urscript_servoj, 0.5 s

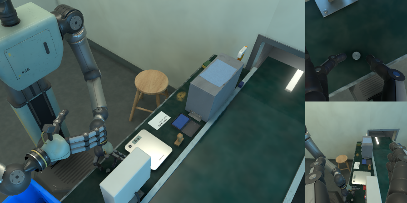R joints 77 48 -50 83 -65 55 142, 577 -118 612, -11 98 -15, 99 12 1, 126, tips 0 -75 145, 23 74 147, 0 74 147, -23 74 147. L joints 4 8 -35 97 -19 -69 115, 487 -7 45, 36 -22 -90, -52 -86 0, 40, tips 0 30 145, 23 -100 132, 0 -28 146, -23 -100 131. Torso joints 837. Camera 1021 -353 1253, -40 52 -76, 78 63 3
servoj([1.3450, 0.8438, -0.8675, 1.4453, -1.1377, 0.9617, 2.4863]) # right
rq_move(0) # right
set_thumb([0.000, -0.075, 0.145]) # right
set_index([0.023, 0.074, 0.147]) # right
set_middle([0.000, 0.074, 0.147]) # right
set_ring([-0.023, 0.074, 0.147]) # right
servoj([0.0693, 0.1451, -0.6049, 1.6907, -0.3287, -1.2019, 1.9993]) # left
rq_move(175) # left
set_thumb([0.000, 0.030, 0.145]) # left
set_index([0.023, -0.100, 0.132]) # left
set_middle([0.000, -0.028, 0.146]) # left
set_ring([-0.023, -0.100, 0.131]) # left
set_torso([0.837])

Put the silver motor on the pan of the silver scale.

servoj([0.0774, 0.1533, -0.6287, 1.6552, -0.3007, -1.1676, 1.9943]) # left
rq_move(205) # left
set_thumb([0.000, 0.022, 0.143]) # left
set_index([0.023, -0.099, 0.133]) # left
set_middle([0.000, -0.017, 0.144]) # left
set_ring([-0.023, -0.099, 0.132]) # left
